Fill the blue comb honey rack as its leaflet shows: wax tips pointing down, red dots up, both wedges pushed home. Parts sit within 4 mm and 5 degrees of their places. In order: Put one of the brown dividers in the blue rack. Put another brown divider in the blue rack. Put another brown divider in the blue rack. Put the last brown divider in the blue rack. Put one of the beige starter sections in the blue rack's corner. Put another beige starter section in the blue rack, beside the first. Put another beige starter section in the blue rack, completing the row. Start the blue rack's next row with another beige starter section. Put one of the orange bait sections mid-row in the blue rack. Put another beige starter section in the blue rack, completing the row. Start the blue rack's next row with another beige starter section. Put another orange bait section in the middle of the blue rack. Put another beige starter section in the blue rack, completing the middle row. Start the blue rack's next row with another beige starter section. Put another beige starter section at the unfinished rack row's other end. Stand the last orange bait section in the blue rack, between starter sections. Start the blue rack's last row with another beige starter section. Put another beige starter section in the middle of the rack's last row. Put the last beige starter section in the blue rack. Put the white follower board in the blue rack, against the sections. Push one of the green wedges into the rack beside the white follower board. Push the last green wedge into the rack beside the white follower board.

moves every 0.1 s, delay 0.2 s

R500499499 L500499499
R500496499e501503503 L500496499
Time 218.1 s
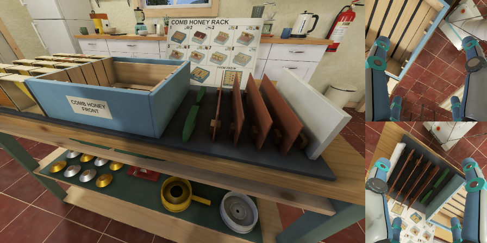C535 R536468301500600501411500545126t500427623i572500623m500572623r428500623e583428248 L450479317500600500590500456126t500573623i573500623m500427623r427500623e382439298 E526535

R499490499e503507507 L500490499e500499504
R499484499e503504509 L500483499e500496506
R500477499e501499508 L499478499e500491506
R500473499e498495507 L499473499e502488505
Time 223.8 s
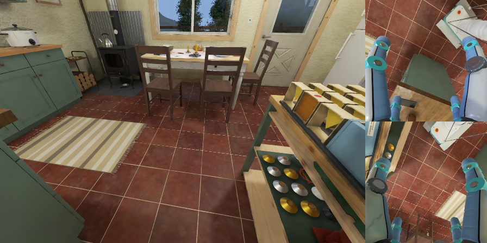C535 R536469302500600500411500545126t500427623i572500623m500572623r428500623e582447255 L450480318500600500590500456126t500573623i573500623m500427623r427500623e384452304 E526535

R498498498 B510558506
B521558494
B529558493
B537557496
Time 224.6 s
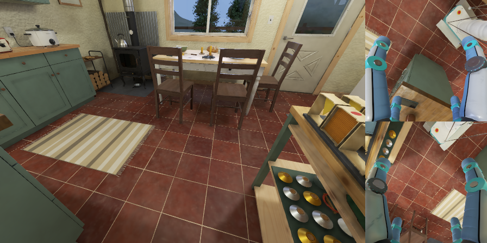C535 R536468301501600501411500545126t500427623i572500623m500572623r428500623e582447256 L450479318500600501590500456126t500573623i573500623m500427623r427500623e384453305 E526535

B564556507
B566556506
B565556506
B562556506
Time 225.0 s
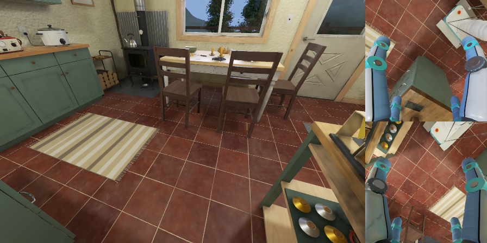C535 R536469302500600500411500545126t500427623i572500623m500572623r428500623e582447256 L450479318500600501590500456126t500573623i573500623m500427623r427500623e384453305 E526535

B559556503
B554556500
B547556498
B540556495
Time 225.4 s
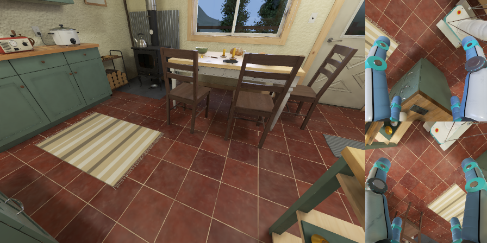C535 R536469302500600500411500545126t500427623i572500623m500572623r428500623e582447255 L450479318500600500590500456126t500573623i573500623m500427623r427500623e384452304 E526535

B532557491
B523557488
B513557484
B505558479
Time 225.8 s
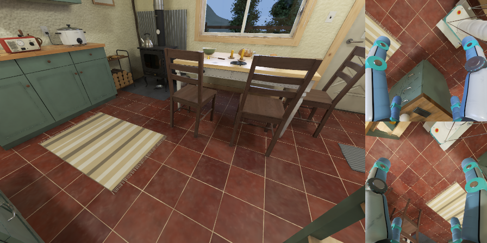C535 R536469301500600500411500545126t500427623i572500623m500572623r428500623e581446255 L450479317500600500590500456126t500573623i573500623m500427623r427500623e384452304 E526535

B501558472
B499557476
L502499501 B499555490
B501554488
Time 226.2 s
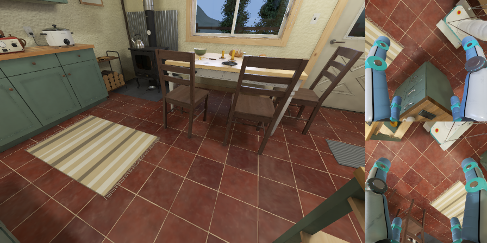C535 R536468301500600501411500545126t500427623i572500623m500572623r428500623e582447256 L450479318500600501590500456126t500573623i573500623m500427623r427500623e384453305 E526535

B503554465
L501498498 B504554441
R505499499 B503553428
B502552424
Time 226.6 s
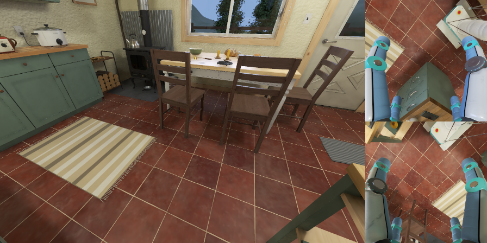C535 R536468301501600501411500545126t500427623i572500623m500572623r428500623e582447256 L450479318501600501590500456126t500573623i573500623m500427623r427500623e385453305 E527535

L499499500 B502549428
B502546429
L500499500 B502544415
R503499500 B501542405
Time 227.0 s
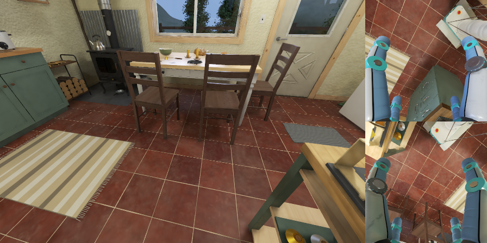C535 R536468301501600501411500545126t500427623i572500623m500572623r428500623e583447256 L450479318500600501590500456126t500573623i573500623m500427623r427500623e385453305 E526535

R503499499 L503499499500501500500 B500540406
B501535418
B502531424
B503529415
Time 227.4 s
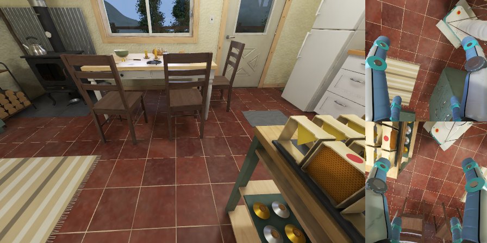C535 R537468301500600501411500545126t500427623i572500623m500572623r428500623e582447256 L451479318500600501589500455126t500573623i573500623m500427623r427500623e385453306 E526535

B503527410
R502499499 B504525413
B504521420
B505518423
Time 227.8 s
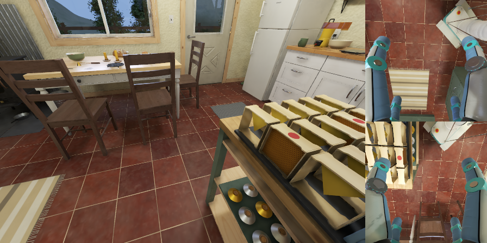C535 R537469301500600500411500545126t500427623i572500623m500572623r428500623e582447255 L451479318500600501589500455126t500573623i573500623m500427623r427500623e384453305 E526535

B505515428
B505514430
B506511438
B506509446
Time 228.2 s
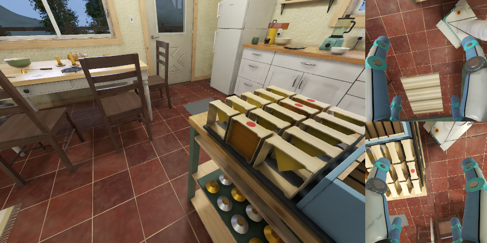C535 R537469301500600500411500545126t500427623i572500623m500572623r428500623e582447255 L451479318500600500589500455126t500573623i573500623m500427623r427500623e384453305 E526535

B505507452
L500499499 B505506461
L499499499500499500500 B505504471
L499499499 B504503479
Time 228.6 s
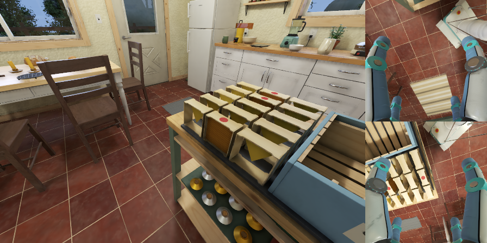C535 R536469301500600500411500545126t500427623i572500623m500572623r428500623e582447255 L451479318500600501589500455126t500573623i573500623m500427623r427500623e384453305 E526535

B503502487
R498498498 L498498497
R498498498
hold
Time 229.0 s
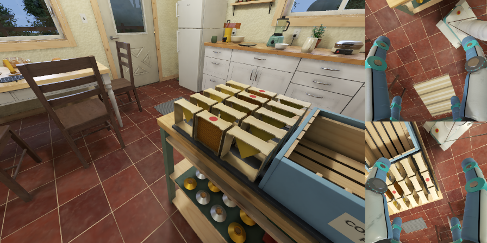C535 R536469301500600500411500545126t500427623i572500623m500572623r428500623e582447255 L450479317500600500590500456126t500573623i573500623m500427623r427500623e384453305 E526535

hold
hold
hold
hold
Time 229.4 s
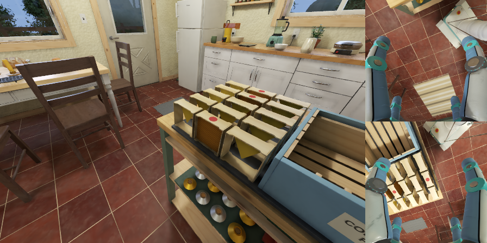C535 R536469301500600500411500545126t500427623i572500623m500572623r428500623e582447255 L450479317500600500590500456126t500573623i573500623m500427623r427500623e384453305 E526535

E499500
E487500
E462500
E430499
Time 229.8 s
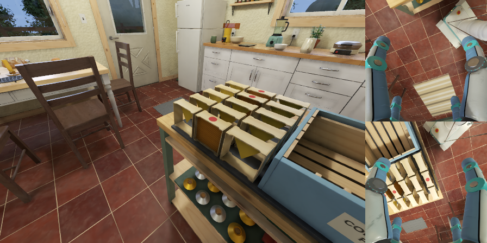C535 R535468302500600500410500544126t500427623i572500623m500572623r428500623e582447256 L449479317500600500590500457126t500573623i573500623m500427623r427500623e383453303 E526535

E399498
E373498
E357498
E351498
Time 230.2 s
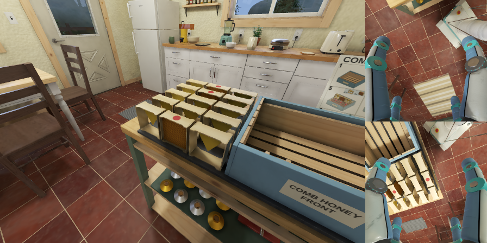C535 R503469310500600501400500507126t500427623i572500623m500572623r428500623e563447285 L418480291500600501600500494126t500573623i573500623m500427623r427500623e362453254 E504535

E357498
E374499
E400499
E433499
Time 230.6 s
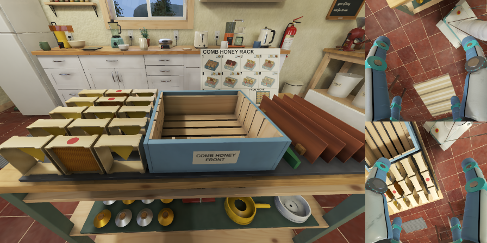C534 R452469295500600501415500447126t500427623i572500623m500572623r428500623e515447311 L394480230500600501584500554126t500573623i573500623m500427623r427500623e370453167 E468535

hold
hold
hold
hold
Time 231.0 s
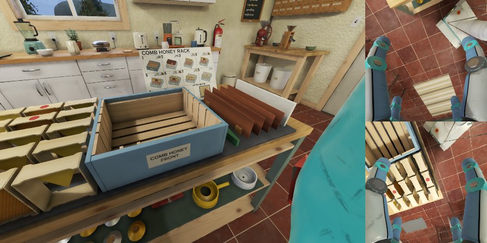C534 R437469283500600500429500429126t500427623i572500623m500572623r428500623e495447312 L395480206500600501570500572126t500573623i573500623m500427623r427500623e386453139 E454534

hold
hold
hold
R506502504500504500500t500508500i492500500m500492500r508500500e507499508
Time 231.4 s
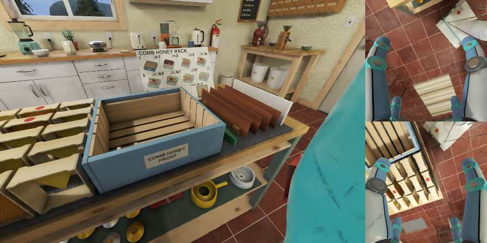C534 R436469282500600500430500429126t500427623i572500623m500572623r428500623e494447312 L395480205500600501569500572126t500573623i573500623m500427623r427500623e387453139 E454534

R512507510500509500500t500512500i488500500m500488500r512500500e516497517
R519511517500513500500t500511500i489500500m500489500r511500500e524495524
R524515521500516500500t500509499i490500499m500490499r510500499e530494527
R526516522500518500500t500506500i490500500m500489500r510500500e533492526
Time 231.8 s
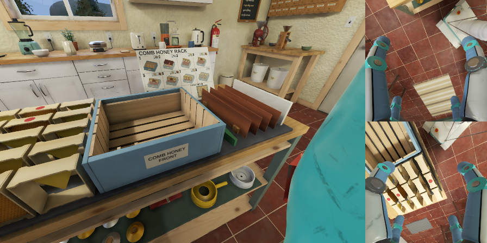C534 R441472287500600501422500438110t500438623i562500624m500562624r438500624e500446318 L395480205500600501569500572126t500573623i573500623m500427623r427500623e387453139 E454534

R526516522500519500500t500505500i489500500m500489500r511500500e534491523
R525515523500519500500t500505500i488500500m500488500r512500500e531497521
R525516523500518500500t500506500i489500500m500489500r511500500e529505520
R525517522500518499500t500508500i489500500m500489500r511500500e529508519
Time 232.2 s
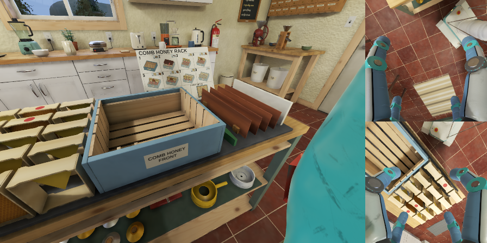C534 R452480297499600501407500462092t500445623i550500623m500550623r450500623e515443329 L395480205500600501569500572126t500573623i573500623m500427623r427500623e387453139 E454534

R526516523500518499500t500508500i488500500m500488500r512500500
R525515522500518500500t500509500i488500500m500488500r512500500
R525516522500518500500t500508500i488500500m500488500r512500500
R525516523500518500500t500511500i487500500m500487500r513500500
